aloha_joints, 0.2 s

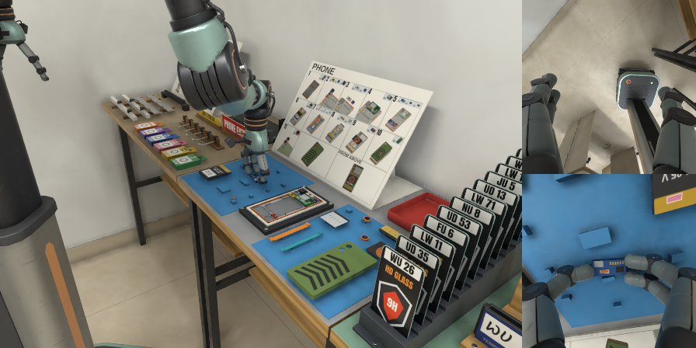R joints -3 17 77 17 -75 -33, 382 -356 786, 0 0 -100, 87 49 0, 35, tips 0 -27 130, 12 26 131, -12 26 131. L joints 14 20 103 21 -115 95, 468 333 1027, 0 0 -100, 0 -100 0, 126, tips 0 75 145, 12 -74 147, -12 -74 147. Torso joints 890. Base. Camera -541 -486 1283, 88 11 -46, 12 -99 0
[0.236, 0.345, 1.790, 0.373, -2.012, 1.652, 1.00, 0.000, 0.075, 0.145, 0.012, -0.074, 0.147, -0.012, -0.074, 0.147, -0.054, 0.289, 1.351, 0.301, -1.300, -0.577, 0.28, 0.000, -0.027, 0.130, 0.012, 0.026, 0.131, -0.012, 0.026, 0.131, 0.890, 0.000, 0.000, 0.000]

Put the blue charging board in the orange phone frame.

[0.236, 0.345, 1.791, 0.373, -2.013, 1.653, 1.00, 0.000, 0.075, 0.145, 0.012, -0.074, 0.147, -0.012, -0.074, 0.147, -0.056, 0.289, 1.354, 0.301, -1.303, -0.576, 0.25, 0.000, -0.024, 0.128, 0.012, 0.024, 0.129, -0.012, 0.025, 0.131, 0.890, 0.000, 0.000, 0.000]
